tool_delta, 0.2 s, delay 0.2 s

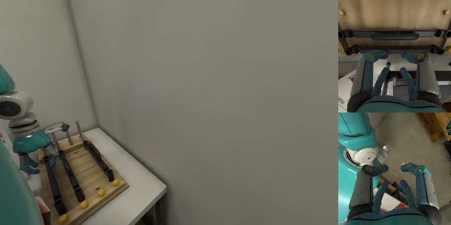R 117 -270 -416, 13 98 -14, -68 -1 -73, 40, tips 0 -27 123, 27 0 123, 0 27 123, -27 0 123. L -428 330 329, 0 100 0, 100 0 4, 42, tips 0 28 123, 27 0 123, 0 -27 123, -27 0 123. Base. Head 43 23. Camera 439, 0 39 92, 100 0 0

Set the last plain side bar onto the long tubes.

R500500500500500500501i500500500m500500500r500500500 L500499551500500500501t500500500i500500500m500500500r499500500 B500500500 E499500
